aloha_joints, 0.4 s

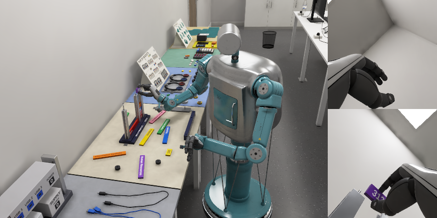R joints -14 37 1 114 -99 -67 114, 429 -498 240, 72 -70 1, -1 1 100, 12, tips 16 28 125, 15 64 125, 7 45 62. L joints 35 21 -57 99 94 98 -101, 542 236 221, 70 70 -17, -13 -12 -98, 32, tips 14 -23 125, 21 -70 125, 4 -70 125. Torso joints 265. Base. Camera 1105 1110 1005, -41 -78 -47, -87 49 -6
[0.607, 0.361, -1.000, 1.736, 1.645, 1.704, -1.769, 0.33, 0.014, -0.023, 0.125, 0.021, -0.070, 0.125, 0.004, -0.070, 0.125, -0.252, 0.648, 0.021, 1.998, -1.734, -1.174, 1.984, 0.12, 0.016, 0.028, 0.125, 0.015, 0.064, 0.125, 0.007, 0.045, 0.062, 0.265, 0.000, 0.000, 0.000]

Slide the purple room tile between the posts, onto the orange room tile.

[0.607, 0.362, -1.000, 1.736, 1.645, 1.704, -1.769, 0.33, 0.014, -0.023, 0.125, 0.021, -0.070, 0.125, 0.005, -0.070, 0.125, -0.242, 0.652, 0.021, 1.981, -1.729, -1.169, 1.992, 0.00, 0.017, 0.049, 0.118, 0.018, 0.045, 0.119, 0.007, 0.045, 0.062, 0.265, 0.000, 0.000, 0.000]
